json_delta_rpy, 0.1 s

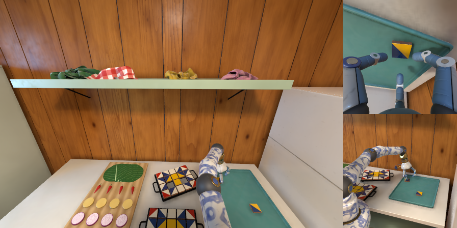R 701 -174 44, 5 -25 -97, 98 -19 10, 60, tips 0 -38 140, 33 19 140, -33 19 140. Base. Camera 34 154 768, 93 3 -35, 4 -100 0

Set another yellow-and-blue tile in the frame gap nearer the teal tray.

{"arm": {"position": {"x": -1.2, "y": -0.9, "z": -0.5}, "rotation": {"roll": 0.1, "pitch": 0.1, "yaw": -1.6}}}
